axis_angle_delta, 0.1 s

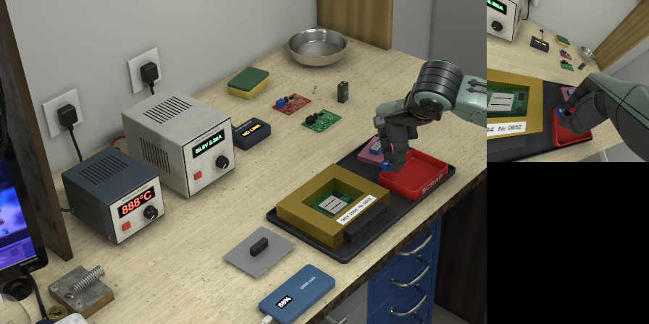R 419 212 79, 0 1 -100, 97 -26 0, 6, tips 20 39 148, 21 72 151, 8 54 75, -14 52 67. Camera -588 1013 1027, 73 -35 -59, -48 -88 -7

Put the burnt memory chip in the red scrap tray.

position: 0.0 -4.0 -1.2; rotation: -0.08 -0.05 -1.00 7.8; gripper: 0.0; thumb: 0.1 1.1 -0.3; index: 0.2 -1.3 -0.4; middle: 0.0 0.0 0.1; ring: 0.0 0.0 0.0
